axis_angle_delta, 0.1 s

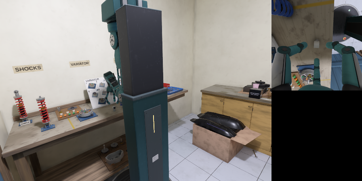R 367 -43 867, 0 0 -100, -80 60 0, 62, tips 0 -40 153, 34 20 152, -34 20 152. Base. Camera -648 431 1233, 79 -56 -25, -59 -80 -8

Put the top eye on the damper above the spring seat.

position: 0.0 0.0 -0.7; gripper: 5.5; thumb: 0.0 0.6 0.0; index: -0.4 -0.3 0.0; middle: 0.4 -0.2 0.0
base: 0.0 0.0 0.0
